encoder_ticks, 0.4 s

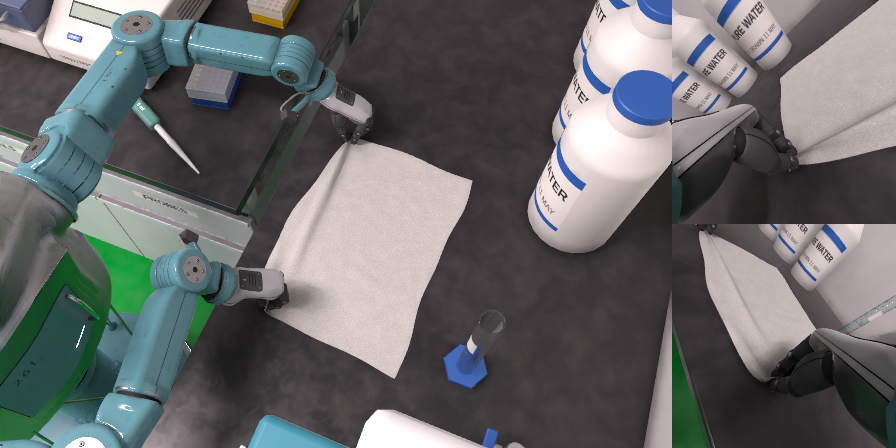R joints 100 -20 -94 82 -132 78 -101, 442 232 16, 1 1 -100, 88 48 2, 0, tips 15 36 126, 22 50 125, 5 48 126. L joints -45 74 61 96 77 -52 9, 453 614 16, 2 0 -100, -97 -26 -2, 0, tips 15 -35 126, 22 -48 125, 5 -46 126. Torso joints 158. Camera 730 -61 1037, -20 41 -89, 92 38 -4
3187,1820,980,2983,545,2934,897,0,15,36,126,22,50,125,5,48,126,1531,2892,2743,3145,2921,1454,2154,0,15,-35,126,22,-48,125,5,-46,126,158

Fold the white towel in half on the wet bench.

3193,1819,982,2983,547,2937,897,0,17,59,118,20,39,121,5,41,122,1534,2890,2749,3146,2922,1446,2151,0,17,-57,118,20,-36,120,5,-42,123,157
